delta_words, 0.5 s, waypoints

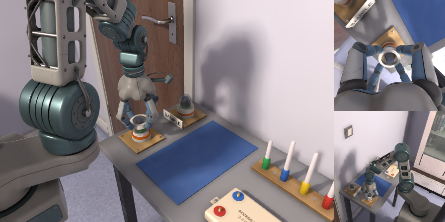R -106 517 717, 0 100 0, -69 0 -73, 55, tips 0 -36 157, 36 0 157, 0 38 157, -38 0 157. Camera 591, -2 56 83, 100 4 0

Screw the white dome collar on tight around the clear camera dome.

R down 1 near 2 close 15t500506498i491500497m500490497r508500498
